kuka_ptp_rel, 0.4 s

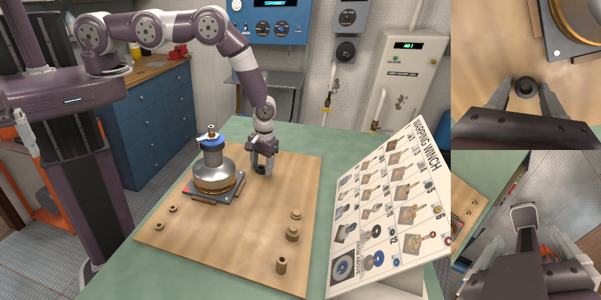R joints -23 23 0 131 0 27 23, 344 -67 292, 0 0 -100, 0 -100 0, 94. L joints 52 87 -11 78 1 26 51, 352 560 24, 0 -1 -100, -97 -24 0, 55. Torso joints 918. Base. Camera 910 112 548, -74 41 -53, 50 87 -3

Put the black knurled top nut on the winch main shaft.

L: PTP_REL {A1 -0.03, A2 0.14, A3 -0.06, A4 -0.33, A5 -0.06, A6 0.47, A7 0.07}
L: GRIP(30.0)
